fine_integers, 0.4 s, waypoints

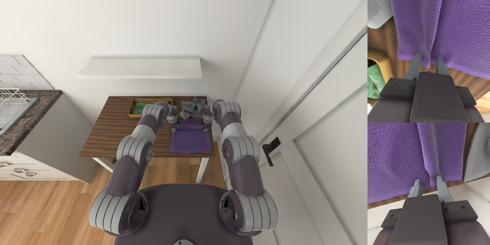R 606 -160 30, 19 0 -98, 98 1 19, 40. L 606 73 29, 17 -1 -99, -99 0 -17, 40. Base. Head 0 52. Camera 20 0 845, 61 0 -79, 0 -100 0
60575,-16041,3050,21102,21355,1963,4005,60563,7250,2911,-21429,21342,-1887,4039,0,0,0,9,9085

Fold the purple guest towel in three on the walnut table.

61678,-16062,7432,21106,21359,1945,4020,61679,7217,7352,-21456,21317,-1893,4054,6,6,0,15,9082
